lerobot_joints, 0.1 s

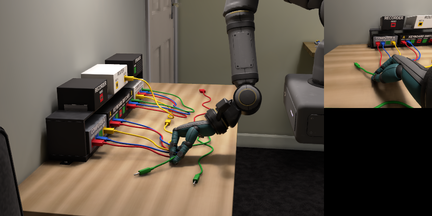R joints 35 65 23 134 -23 -59 28, 423 75 774, 31 65 -70, 90 -43 0, 0, tips 13 35 105, 14 44 106, 5 37 55. Torso joints 580. Base. Camera 283 1009 1165, 17 -95 -28, -98 -17 -1
{"j1.pos": 35.2, "j2.pos": 65.3, "j3.pos": 23.1, "j4.pos": 133.7, "j5.pos": -22.9, "j6.pos": -59.4, "j7.pos": 28.1, "grip.pos": 0, "thumb_x.pos": 12.6, "thumb_y.pos": 34.7, "thumb_z.pos": 105.2, "index_x.pos": 13.8, "index_y.pos": 44.0, "index_z.pos": 105.7, "middle_x.pos": 5.4, "middle_y.pos": 37.3, "middle_z.pos": 55.4, "t1.pos": 580.4, "forward.pos": 0.0, "left.pos": 0.0, "turn_left.pos": 0.0}

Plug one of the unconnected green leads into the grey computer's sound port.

{"j1.pos": 35.2, "j2.pos": 65.3, "j3.pos": 23.1, "j4.pos": 133.7, "j5.pos": -22.9, "j6.pos": -59.4, "j7.pos": 28.1, "grip.pos": 13, "thumb_x.pos": 12.6, "thumb_y.pos": 21.7, "thumb_z.pos": 104.2, "index_x.pos": 12.8, "index_y.pos": 57.0, "index_z.pos": 104.7, "middle_x.pos": 5.4, "middle_y.pos": 36.9, "middle_z.pos": 59.7, "t1.pos": 580.4, "forward.pos": 0.0, "left.pos": 0.0, "turn_left.pos": 0.0}
